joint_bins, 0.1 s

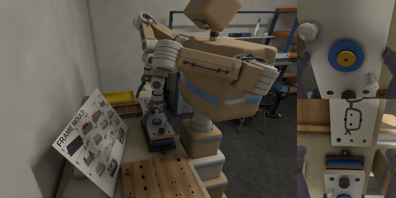R joints 125 26 -126 138 -55 7 14, 273 -220 146, 0 0 -100, -100 1 0, 126, tips 0 -75 146, 0 74 146. L joints 106 -16 -114 99 -61 10 24, 275 -4 85, 0 0 -100, 100 0 0, 113, tips 0 65 147, 0 -65 147. Torso joints 510. Base. Camera 469 675 605, -19 -86 -47, -98 21 0

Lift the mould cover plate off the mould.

128 128 128 128 128 128 128 255 128 128 128 128 128 128 128 128 128 128 128 128 128 198 128 128 128 128 128 128 128 128 128 128
